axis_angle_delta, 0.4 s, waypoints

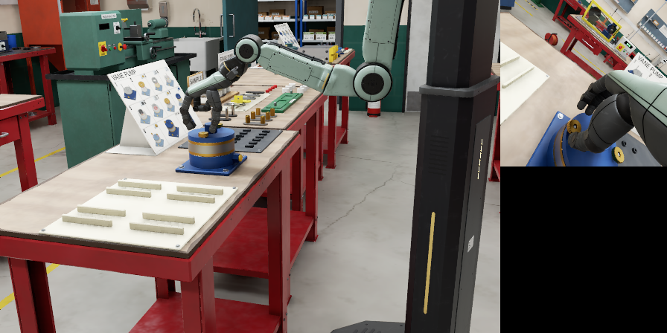R 537 223 136, 10 4 -99, 94 34 11, 47, tips 20 20 149, 31 86 149, 8 86 150, -13 48 80. Base. Camera -506 1352 490, 58 -76 -30, -80 -60 -2

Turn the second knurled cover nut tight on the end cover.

position: -0.6 -0.7 0.0; rotation: 0.54 0.84 0.02 0.1; gripper: 4.0; thumb: -0.1 0.7 0.0; index: 0.0 0.0 0.0; middle: 0.0 0.0 0.0; ring: 0.0 0.0 0.0
base: 0.0 0.0 0.0
